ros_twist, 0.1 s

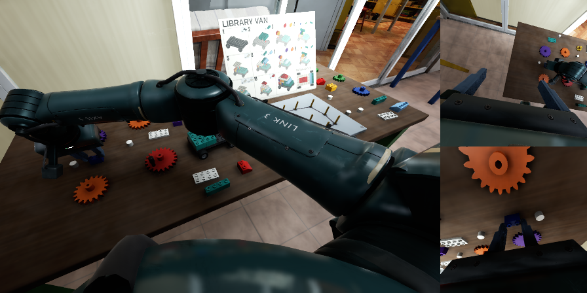R 544 157 30, 38 -1 -92, 1 100 0, 30. L 369 401 340, 56 1 -83, 0 -100 -1, 110. Base. Head -24 46. Camera 103 -33 398, 64 -28 -72, -41 -91 0

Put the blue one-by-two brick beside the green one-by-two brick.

right_twist: {linear: {x: 0.000, y: 0.001, z: 0.091}, angular: {x: 0.00, y: 0.00, z: 0.00}}
right_gripper: {position: 0.019}
left_twist: {linear: {x: 0.000, y: 0.000, z: 0.000}, angular: {x: 0.00, y: 0.00, z: 0.00}}
left_gripper: {position: 0.110}
cmd_vel: {linear: {x: 0.000, y: 0.000}, angular: {z: 0.00}}
head: {pan: 0.00, tilt: 0.00}
